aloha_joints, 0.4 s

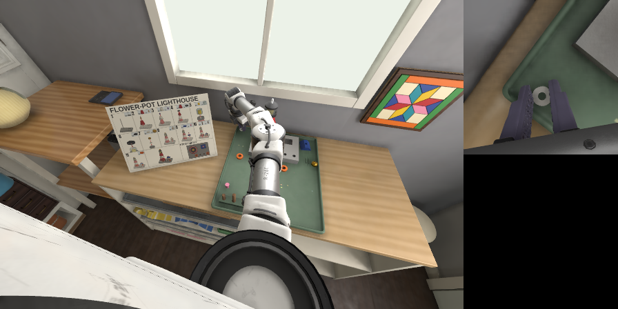R joints 0 82 -100 39 -103 74 78, 939 200 45, 22 -16 -96, -57 -82 0, 19. Torso joints 670. Base. Camera 242 24 696, 60 20 -78, 32 -95 0
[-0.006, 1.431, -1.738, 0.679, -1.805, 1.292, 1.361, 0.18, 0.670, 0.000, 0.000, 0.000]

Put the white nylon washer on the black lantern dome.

[0.136, 1.568, -1.700, 0.951, -1.765, 1.401, 1.351, 0.00, 0.670, 0.000, 0.000, 0.000]
